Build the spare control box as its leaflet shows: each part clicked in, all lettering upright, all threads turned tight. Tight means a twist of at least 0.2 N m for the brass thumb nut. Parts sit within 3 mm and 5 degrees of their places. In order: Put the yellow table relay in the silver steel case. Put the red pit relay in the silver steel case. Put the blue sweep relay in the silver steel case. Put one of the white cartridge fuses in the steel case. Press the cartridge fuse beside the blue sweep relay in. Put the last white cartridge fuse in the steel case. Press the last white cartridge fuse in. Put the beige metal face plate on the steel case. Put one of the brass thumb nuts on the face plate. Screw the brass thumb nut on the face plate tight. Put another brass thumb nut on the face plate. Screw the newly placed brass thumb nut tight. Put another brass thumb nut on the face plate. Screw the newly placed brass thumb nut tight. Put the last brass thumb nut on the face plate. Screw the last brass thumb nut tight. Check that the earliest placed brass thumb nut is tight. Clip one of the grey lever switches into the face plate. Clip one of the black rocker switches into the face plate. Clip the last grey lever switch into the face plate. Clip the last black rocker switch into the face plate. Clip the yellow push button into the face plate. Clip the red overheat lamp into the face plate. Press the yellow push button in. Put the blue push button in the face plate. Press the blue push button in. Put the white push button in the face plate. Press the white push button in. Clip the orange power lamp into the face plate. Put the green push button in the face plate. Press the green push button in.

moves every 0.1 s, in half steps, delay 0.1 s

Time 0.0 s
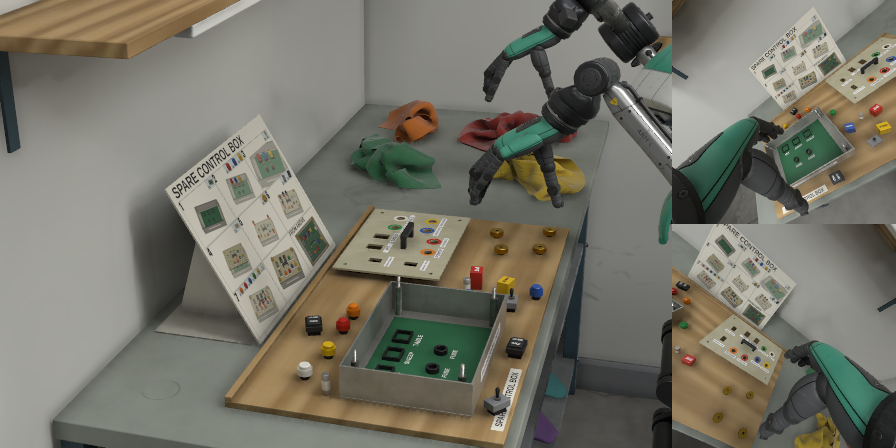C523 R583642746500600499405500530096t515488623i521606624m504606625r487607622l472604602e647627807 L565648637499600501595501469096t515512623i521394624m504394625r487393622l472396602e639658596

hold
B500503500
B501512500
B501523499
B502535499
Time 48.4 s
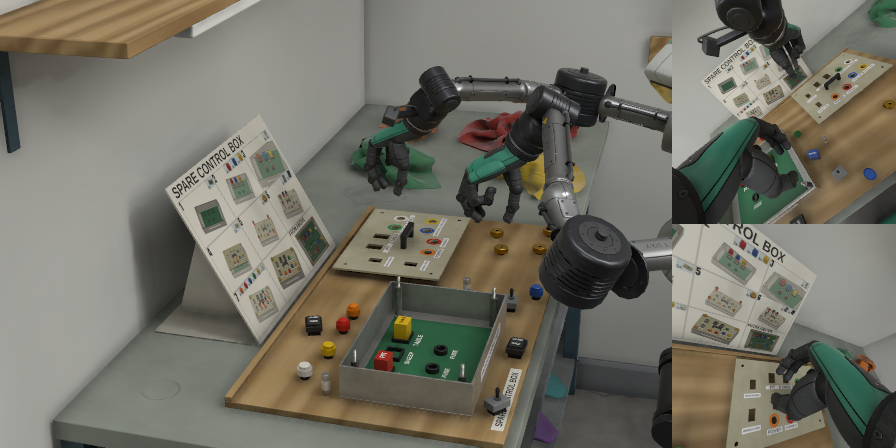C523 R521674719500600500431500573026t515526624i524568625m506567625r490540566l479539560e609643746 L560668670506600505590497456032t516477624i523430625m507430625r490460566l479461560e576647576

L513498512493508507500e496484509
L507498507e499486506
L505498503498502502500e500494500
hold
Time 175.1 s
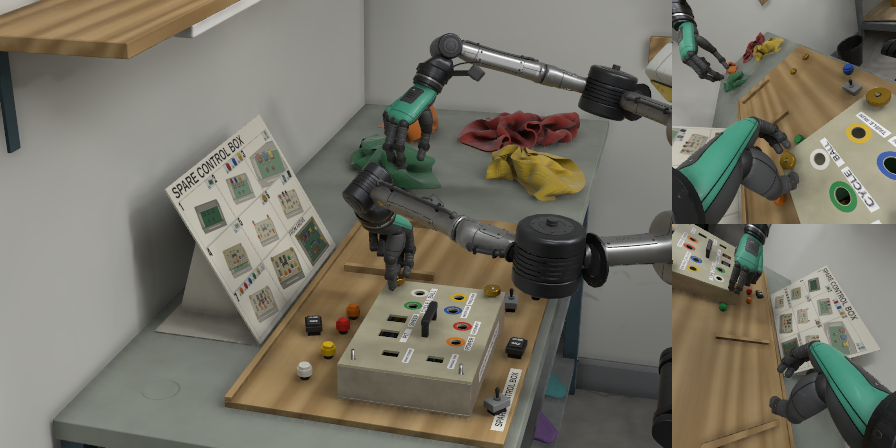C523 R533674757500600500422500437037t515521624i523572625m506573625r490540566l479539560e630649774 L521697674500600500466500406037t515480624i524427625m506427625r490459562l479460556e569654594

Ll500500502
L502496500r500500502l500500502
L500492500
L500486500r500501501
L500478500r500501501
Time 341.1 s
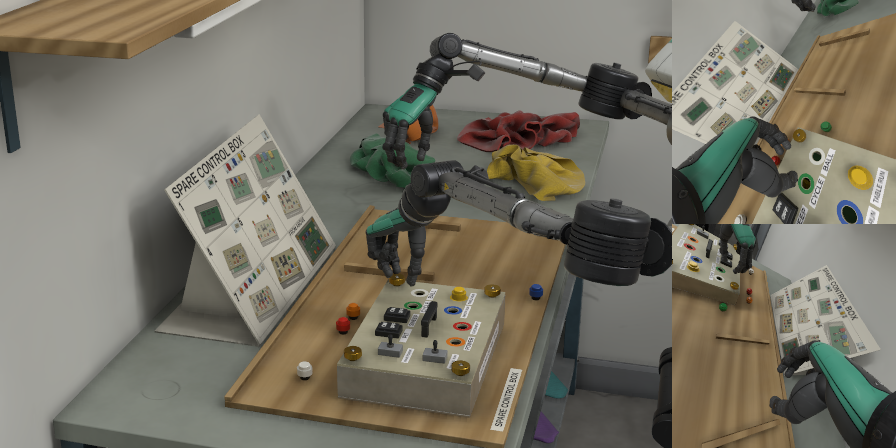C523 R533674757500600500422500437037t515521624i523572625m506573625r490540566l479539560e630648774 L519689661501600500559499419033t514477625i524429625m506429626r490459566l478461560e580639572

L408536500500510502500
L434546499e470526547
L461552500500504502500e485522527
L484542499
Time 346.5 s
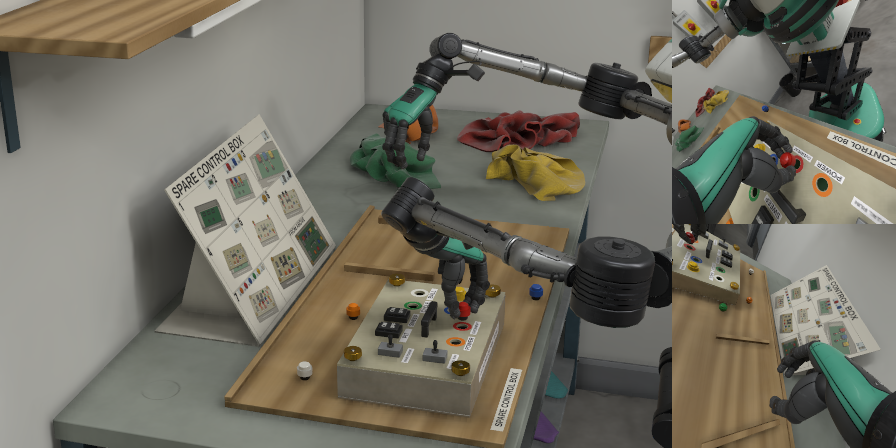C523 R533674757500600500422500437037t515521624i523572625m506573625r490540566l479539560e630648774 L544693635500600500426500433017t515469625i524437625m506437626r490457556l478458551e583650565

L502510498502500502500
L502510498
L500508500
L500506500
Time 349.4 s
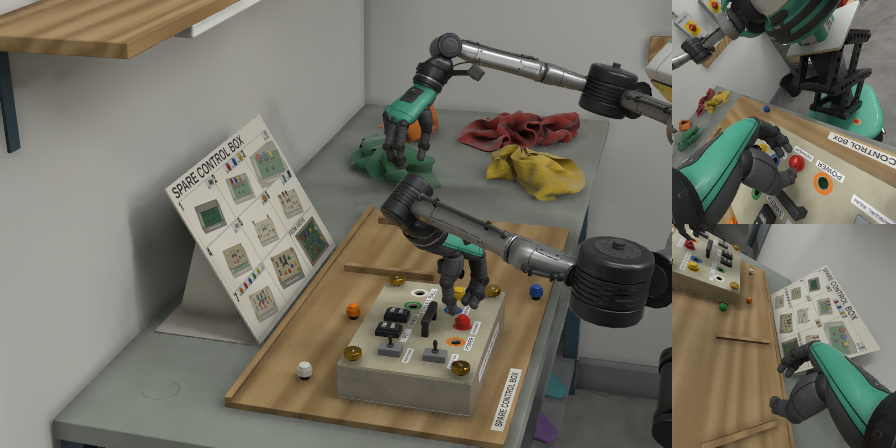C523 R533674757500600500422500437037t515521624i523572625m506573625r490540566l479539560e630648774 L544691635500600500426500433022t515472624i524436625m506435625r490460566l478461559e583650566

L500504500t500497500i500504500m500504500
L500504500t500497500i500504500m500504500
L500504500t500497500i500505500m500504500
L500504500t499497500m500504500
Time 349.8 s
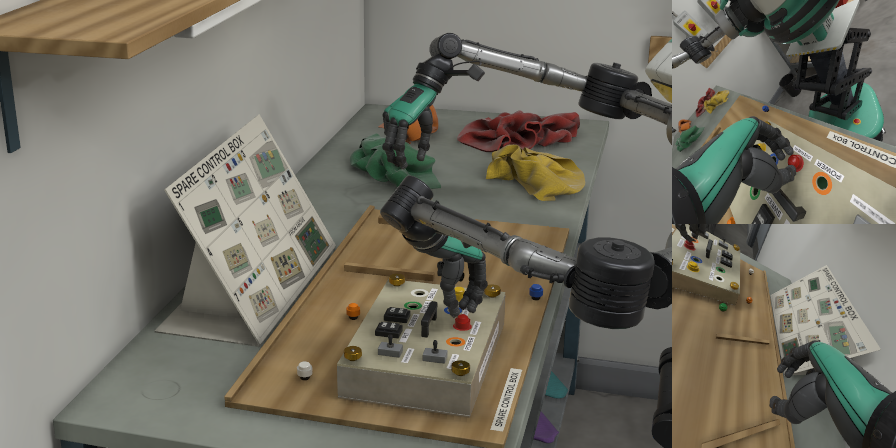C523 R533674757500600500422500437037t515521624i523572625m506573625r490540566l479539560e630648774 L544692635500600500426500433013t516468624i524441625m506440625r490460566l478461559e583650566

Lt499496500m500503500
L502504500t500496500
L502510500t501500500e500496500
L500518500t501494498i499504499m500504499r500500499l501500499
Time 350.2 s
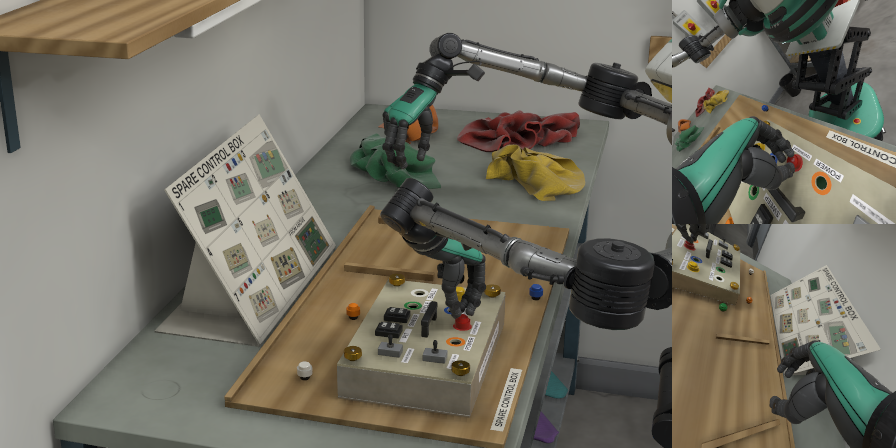C523 R533674757500600500422500437037t515521624i523572625m506573625r490540566l479539560e630648774 L544693635500600500426500433005t515464624i524444625m506444625r490460566l478461559e583651565

L500522500t501487495i498508497m500507497r500500497l501500497
L502530498t502480492i498510496m500508496
L499532494t501486495i499506498m500505499r500500497l501500497
L497534495t500492498i499503499m500502501r500500497l500500498
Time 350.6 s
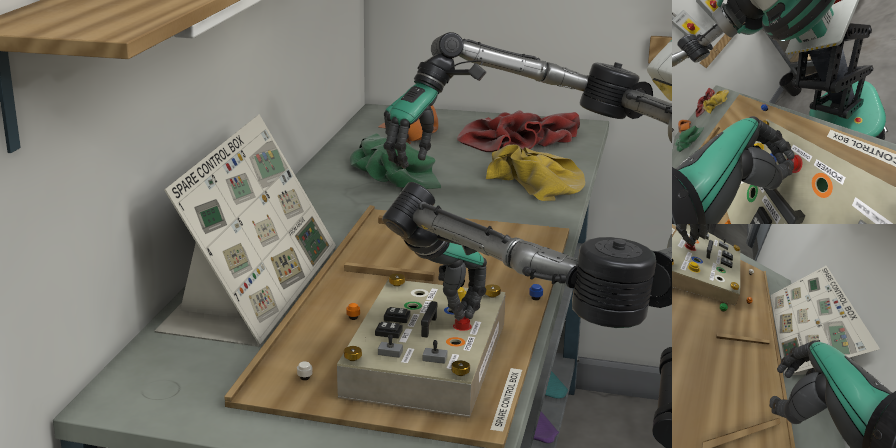C523 R534673757500600500422500437037t515521624i523572625m506573625r490540566l479539560e630648774 L544694636500600501426500433000t516460623i524447624m506448622r490460563l479461557e583650565

Lt500498500i499501500m500499502l500499498
L496532493r500499499
L496518493
L497504495
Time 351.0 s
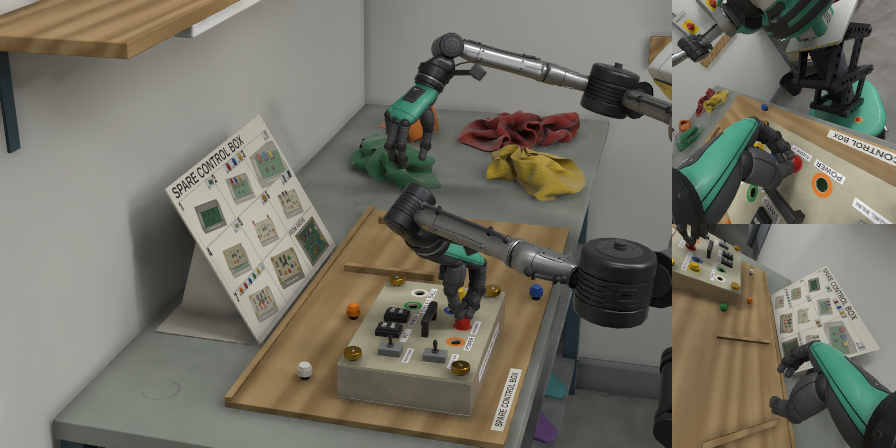C523 R534674757500600500422500437037t515521624i523572625m506573625r490540566l479539560e630648774 L544694636499600501426500433000t516460623i523447625m506448622r490460561l479460555e583651565

L497490495l500500501
L499478494m500501501
L500478498t500498499
Lt499503502i501497501m500497502r500500503l500500502
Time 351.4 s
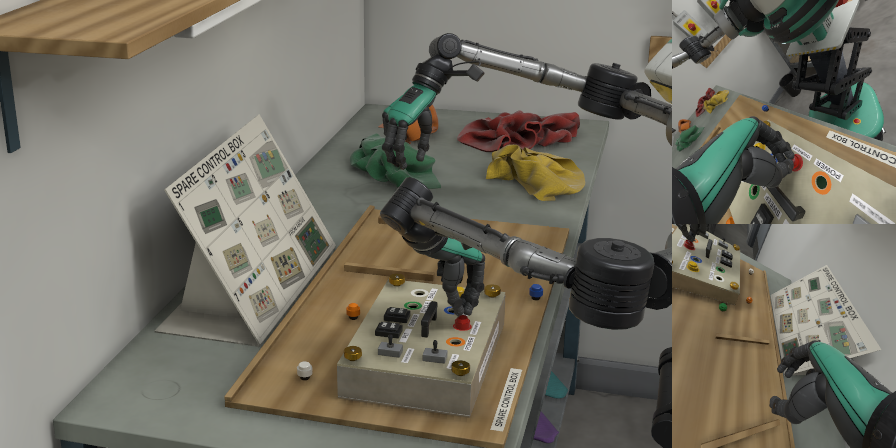C523 R533674757500600500422500437037t515521624i523572625m506573625r490540566l479539560e630648774 L544691635500600500426500433000t516459623i523447625m506448624r490459561l479460555e583650565

hold
hold
Li500499500m500499500r500500502l500500502
Lr500500502
L501496506500496500500t500505500i500495500m500495500
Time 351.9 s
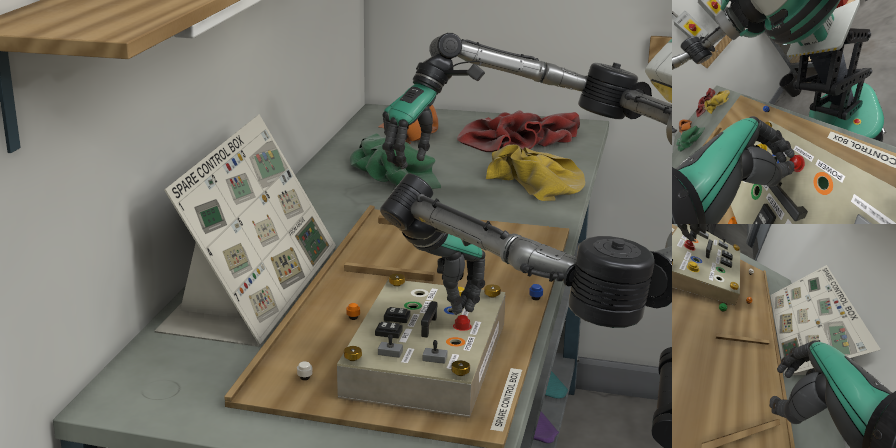C523 R533674757500600500422500437037t515521624i523572625m506573625r490540566l479539560e630648774 L544691635500600500426500433003t515462625i524444625m506444625r490459564l478460558e583650566

L503486516500490500500t500507500i500493500m500493500l500501501
L504482542500476500500l501501501e500488502
L505486576500456500500e492484512
L505492595498446502500
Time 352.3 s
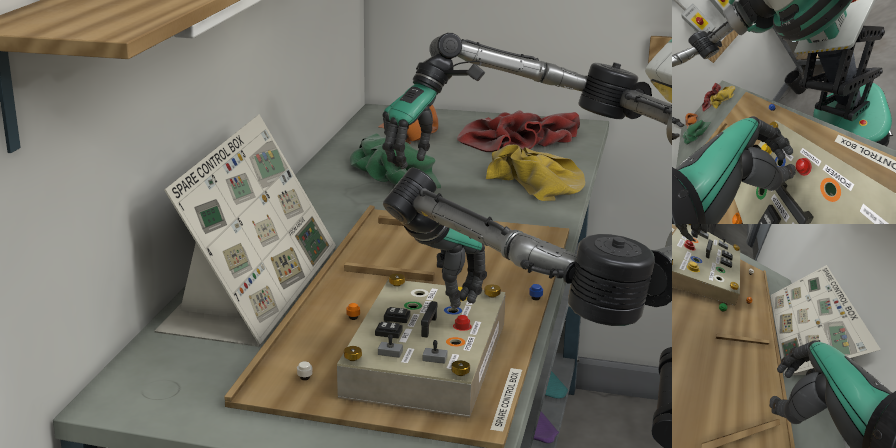C523 R533673757500600500422500437037t515521624i523572625m506573625r490540566l479539560e630648774 L544689639501600500432500427015t515468625i524438625m506438625r490459566l478461559e582649566

L506498593500446502500
L504504573502456502500
L505512544502474500500
L504512520502488500500
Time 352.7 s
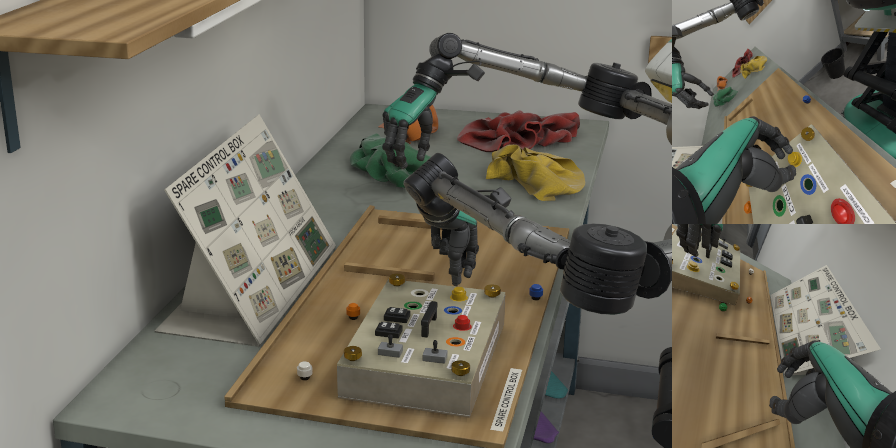C523 R533674757500600500422500437037t515521624i523572625m506573625r490540566l479539560e630648774 L545688658500600500464500407017t515469625i524437625m506437625r490459566l479461560e581647569

L501506506
hold
L500500500
hold
L501500506t500505500i500496500m500496500
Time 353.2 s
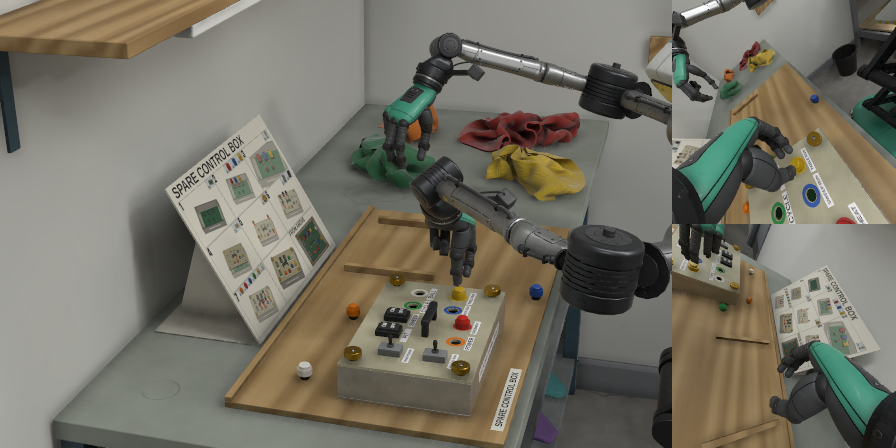C523 R533674757500600500422500437037t515521624i523572625m506573625r490540566l479539560e630648774 L546690661500600500469500405017t515469625i524437625m506437625r490459566l479461560e580647569

L505500513t500507500i500493500m500493500
L506500519
L507504523498500500500i500497500
L506504519
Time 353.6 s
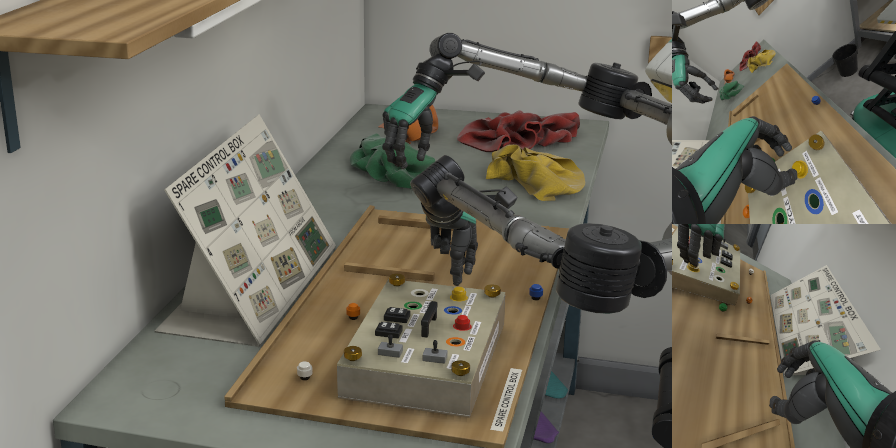C523 R533674757500600500422500437037t515521624i523572625m506573625r490540566l479539560e630648774 L546690663500600500468501405028t515475625i524432625m506431625r490459566l479461560e579647571

L504504511e497490507
Le500490502
hold
hold
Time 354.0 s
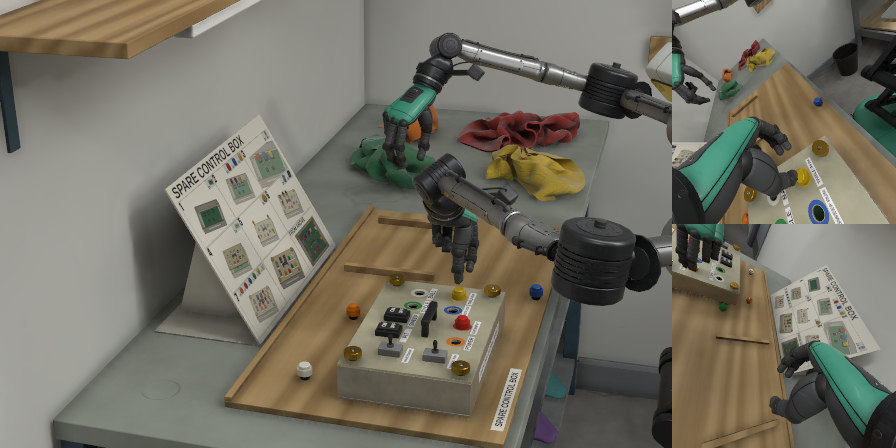C523 R533673757500600500422500437037t515521624i523572625m506573625r490540566l479539560e630648774 L547691666500600500469500405030t515475625i524431625m506430625r490459566l479461560e578646573

L500500500
hold
L502502500
L502506500
L502508500
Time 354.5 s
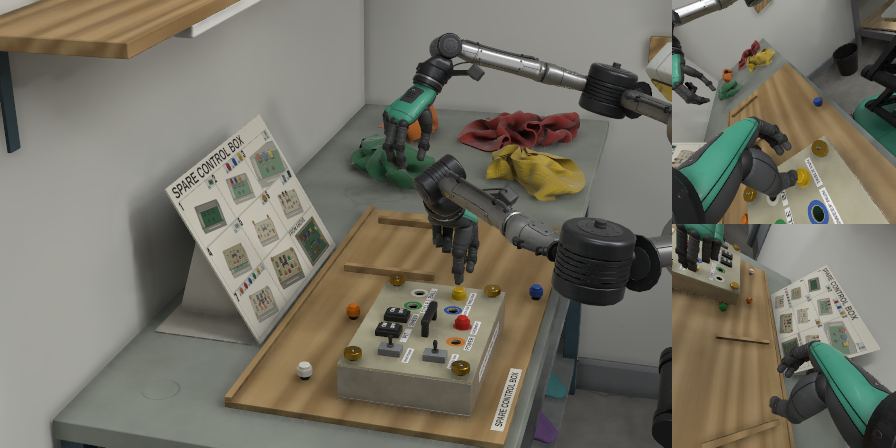C523 R533674757500600500422500437037t515521624i523572625m506573625r490540566l479539560e630648774 L547691666500600500469500405030t515475625i524431625m506430625r490459566l479461560e578646573

L500508500
L500510500
L500512500
L502514502
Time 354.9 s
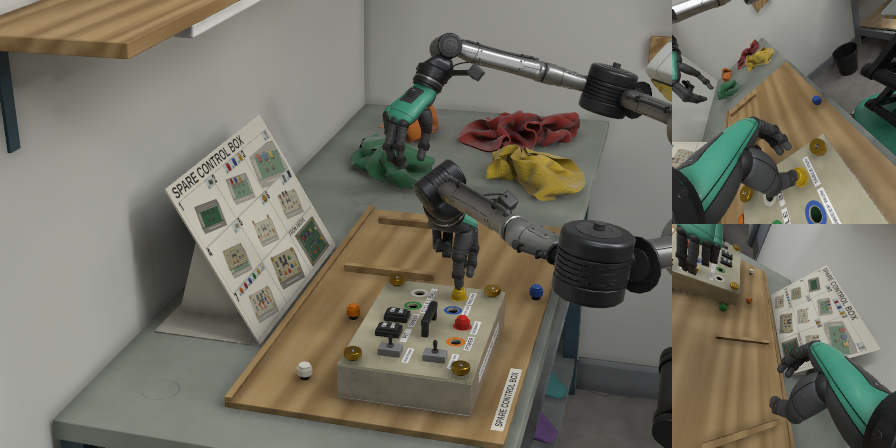C523 R533674757500600500422500437037t515521624i523572625m506573625r490540566l479539560e630648774 L547693666500600500469500405030t515476625i524431625m506430625r490459566l479461560e578647572

L502520502
L500524502
L500524500t501499500
hold
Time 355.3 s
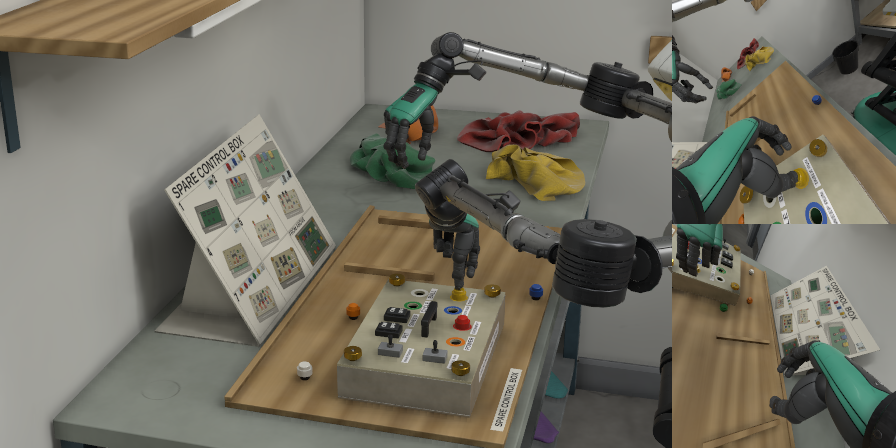C523 R534673757500600500422500437037t515521624i523572625m506573625r490540566l479539560e630648774 L548693667499600499469499405032t515477625i524431625m506430625r490459566l479461560e578647573

Lt501498500
hold
L500528498t501497500
L500534498
L500538498504500497500
Lt501497500
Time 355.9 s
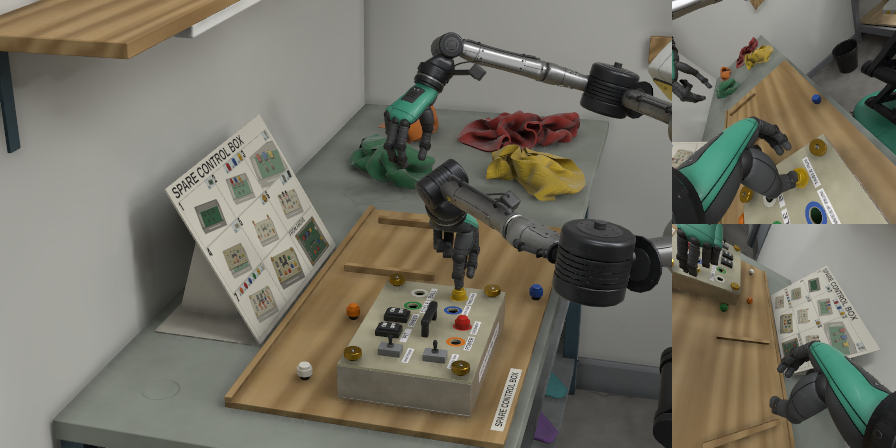C523 R534673757500600500422500437037t515521624i523572625m506573625r490540566l479539560e630648774 L547694666499600498469498405032t515477624i524431625m506430625r490459566l479461560e578647573

L500530498t501496500
L500516498
L500500498t501496501
L500480498
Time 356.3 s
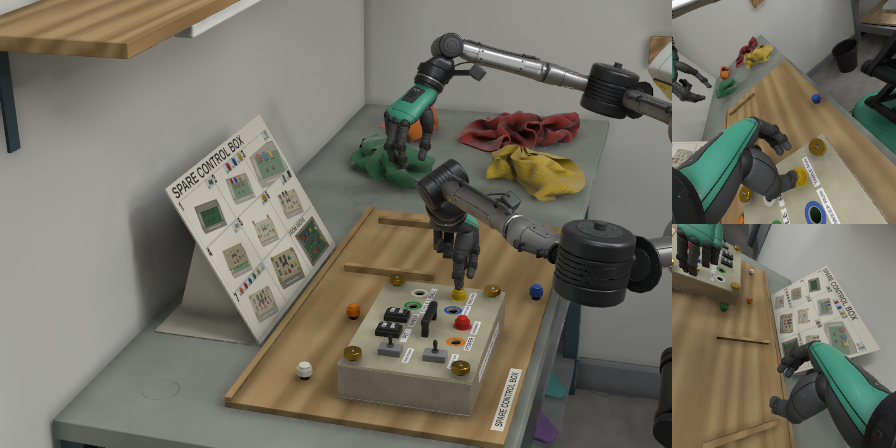C523 R534674757500600500422500437037t515521624i523572625m506573625r490540566l479539560e630648774 L547694666499600498469498405031t514476624i524431625m506430625r490459566l479461560e578647573

L500474500t501497501
L500482500t500501500
L502494500t500502500
hold
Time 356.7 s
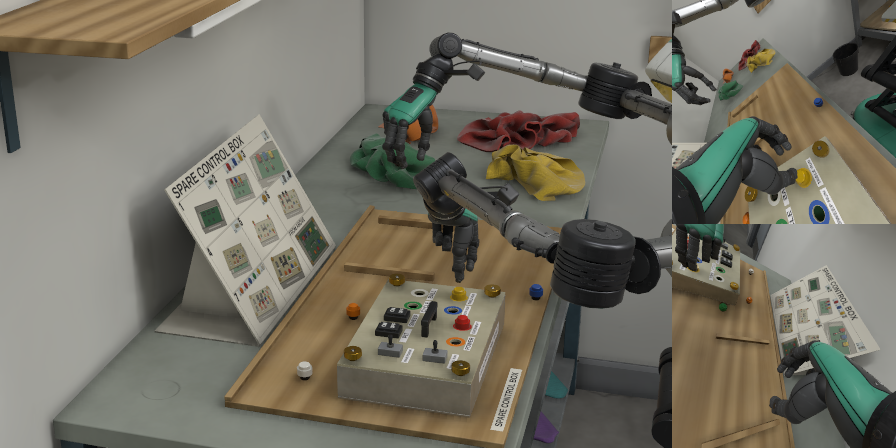C523 R533673757500600500422500437037t515521624i523572625m506573625r490540566l479539560e630648774 L547690666500600500469500405028t516473625i524431625m506430625r490459566l479461560e578647573

Lt500502500
L505496503t500503500i500498500m500498500
L514490509
L533492522m500499500
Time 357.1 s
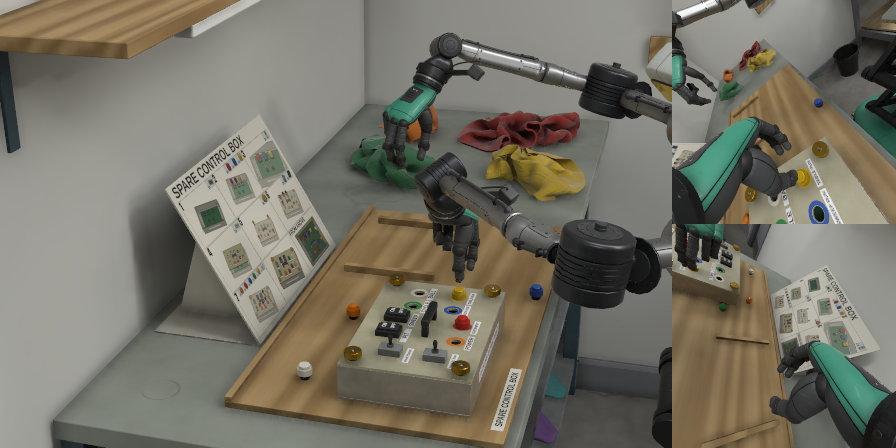C523 R533673757500600500422500437037t515521624i523572625m506573625r490540566l479539560e630648774 L548690666500600500469500405031t515476625i524430625m506430625r490459566l479461560e578647572

L556500538e497488507
L578508552e494484513
L589514558e491486518
L592522561
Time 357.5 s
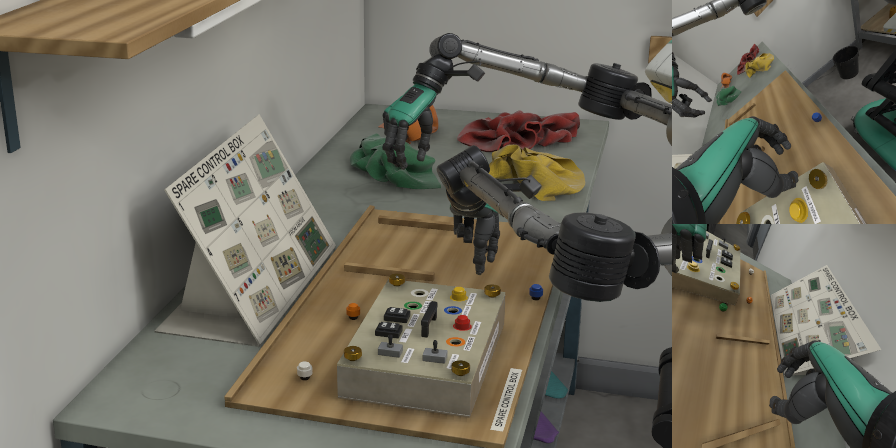C523 R533674757500600500422500437037t515521624i523572625m506573625r490540566l479539560e630648774 L559690674500600500469500405034t515477625i524429625m506429625r490459566l479461560e578644574

L591532559
L579538550
L558546537
L537544523
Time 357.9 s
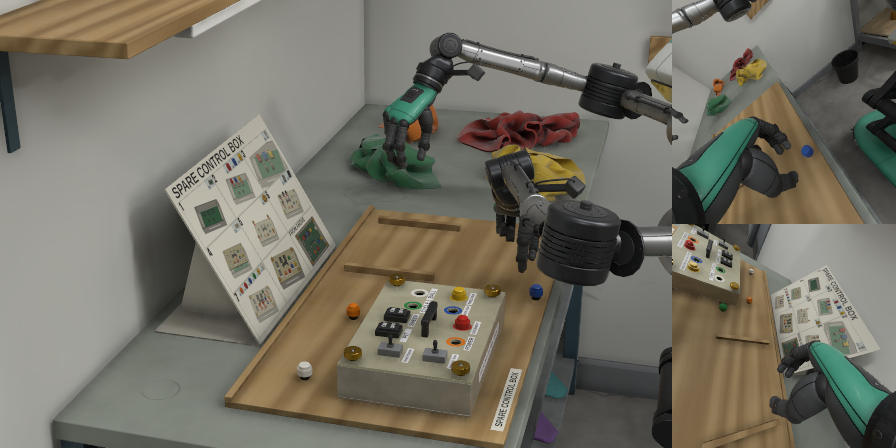C523 R533674757500600500422500437037t515521624i523572625m506573625r490540566l479539560e630648774 L578696686500600499469499405034t515477625i524429625m506429625r490459566l479461560e574643581

L518534509e494504513
L504520501
L500508500
hold
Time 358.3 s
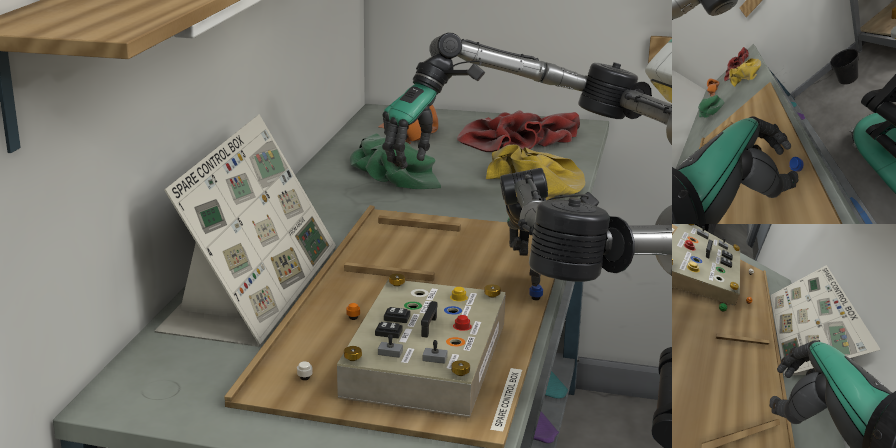C523 R533673757500600500422500437037t515521624i523572625m506573625r490540566l479539560e630648774 L583704689500600500469500405034t515477625i524429625m506429625r490459566l479461560e573644584

hold
hold
L500508500
L498518500
L498526500
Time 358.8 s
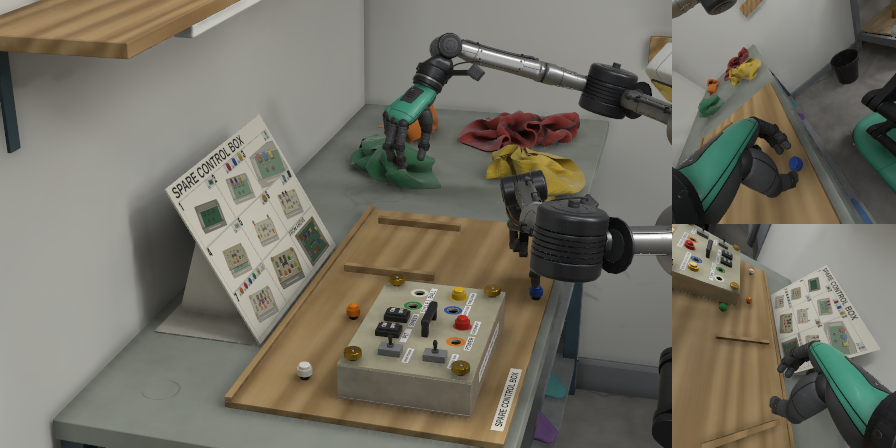C523 R533674757500600500422500437037t515521624i523572625m506573625r490540566l479539560e630648774 L583705689500600500469500405034t515477625i524429625m506429625r490459566l479461560e573644584

L500526500
L500522500
L500514500
L502508500
